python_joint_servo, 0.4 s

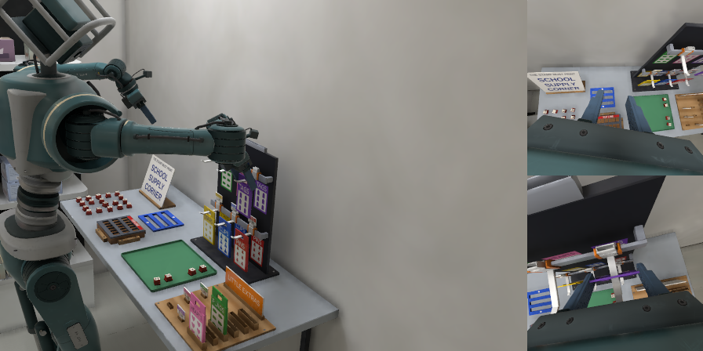R joints 91 37 -98 103 61 -73 73, 548 -137 318, 48 0 -88, -1 -100 0, 74. L joints 91 86 -81 127 -99 66 -152, 443 325 415, 56 -16 -82, -27 -96 0, 40. Torso joints 489. Base. Camera -289 -1354 866, 56 76 -34, 82 -57 7
right.servo_j([1.587, 0.651, -1.705, 1.804, 1.071, -1.266, 1.266])
right.gripper.move(0.074)
left.servo_j([1.594, 1.504, -1.413, 2.212, -1.733, 1.160, -2.655])
left.gripper.move(0.040)
torso.move(0.489)
base.move(0.000, 0.000, 0.000)

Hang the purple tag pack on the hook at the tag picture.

right.servo_j([1.587, 0.653, -1.705, 1.805, 1.073, -1.261, 1.256])
right.gripper.move(0.088)
left.servo_j([1.595, 1.504, -1.413, 2.212, -1.733, 1.161, -2.655])
